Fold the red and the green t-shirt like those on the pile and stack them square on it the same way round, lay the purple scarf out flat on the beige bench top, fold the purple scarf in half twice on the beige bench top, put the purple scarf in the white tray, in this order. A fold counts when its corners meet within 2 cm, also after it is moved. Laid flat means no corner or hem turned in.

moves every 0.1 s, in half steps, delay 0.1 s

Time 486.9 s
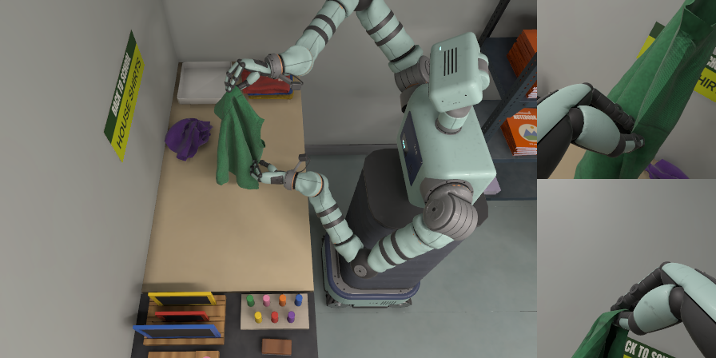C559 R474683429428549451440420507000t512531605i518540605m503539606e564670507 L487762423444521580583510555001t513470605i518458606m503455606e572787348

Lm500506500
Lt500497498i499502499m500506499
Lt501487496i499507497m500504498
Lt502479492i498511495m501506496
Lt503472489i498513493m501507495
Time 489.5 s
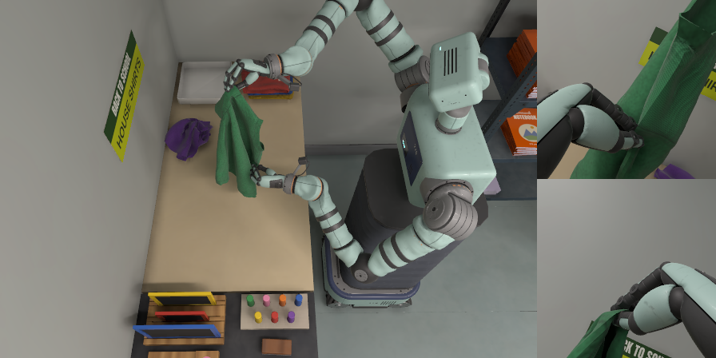C559 R472684431427550454441419505000t512531605i518540605m503539606e564670507 L486761417443526578582517554000t512469606i518459605m504460605e571786344

R494506511508504503500 L488480456481498506500e483472456
R492508510508504503500 L489480458481498506500e486474461
R493508508506504502500 L488478460481498506500e484474465
R493508508506506502500 L486476461481496506500e484472467
R492508510508506503500 L484476461481496506500
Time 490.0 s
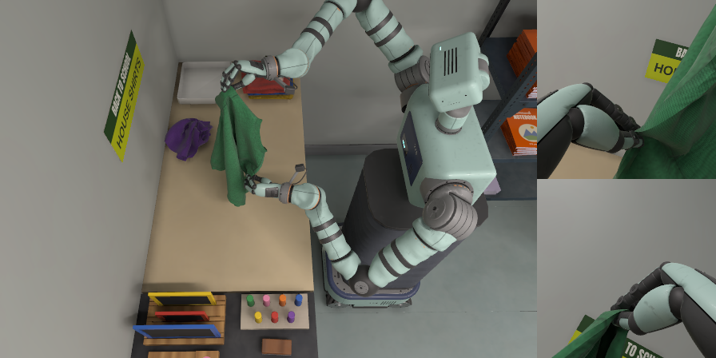C559 R470687433424552460443418502000t512531605i518540605m503539606e563671506 L482756405440536572580531552000t512469606i518459605m504460605e567780333

R490510509508504503500 L483474463480498508500
R490512509506504502500 L483472464480498508500
R490514509506504502500 L481470464481498506500
R490514509508504503500 L482470466483498507500
R494510506506504502500 L485474476485498506500
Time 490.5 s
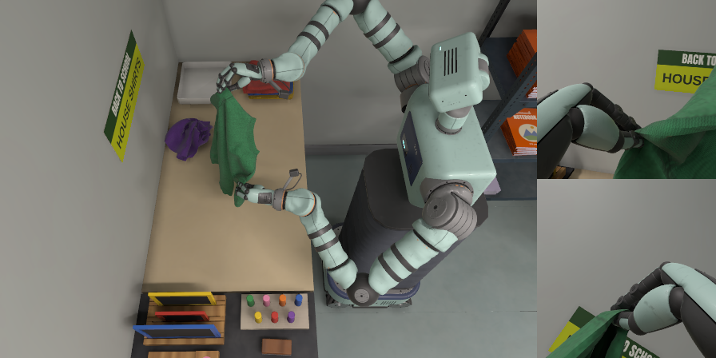C559 R466692436421552467445417499000t512531605i518540605m503539606e561672506 L476750395436544563576545546000t512469606i518459605m504460605e563771324

R497506503504502501500 L491482484490498503500
L497488490495498502500e494484492
hold
R504496501
L504498501
